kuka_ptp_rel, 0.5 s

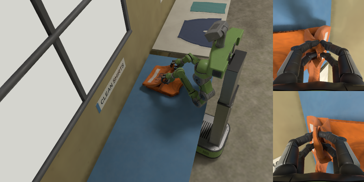R joints -19 -36 49 111 137 98 -15, 490 -115 1010, 70 1 -71, -71 -1 -70, 1, tips 18 -11 145, 18 5 142, -18 7 143, -18 -9 144. L joints -23 -24 32 121 130 106 -16, 488 101 1011, 70 1 -71, 71 1 70, 0, tips 18 11 144, 18 -5 142, -18 -8 143, -18 8 144. Torso joints 752. Base. Camera -279 1451 2710, 42 -50 -76, -85 -51 -13

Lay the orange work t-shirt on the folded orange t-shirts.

R: PTP_REL {A1 -2.31, A2 -4.21, A3 -5.93, A4 3.09, A5 1.06, A6 -6.90, A7 6.87}
R: GRIP(0.0)
L: PTP_REL {A1 -2.63, A2 -4.91, A3 -5.70, A4 3.00, A5 2.02, A6 -8.00, A7 8.05}
